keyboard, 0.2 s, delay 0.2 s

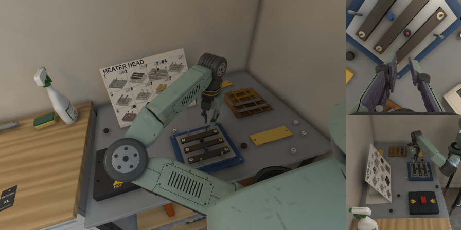R 92 506 470, 0 100 0, -85 0 53, 25. Base. Camera 1459, -8 69 72, 99 11 0

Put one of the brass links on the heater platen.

> d33 f7 w34 e7
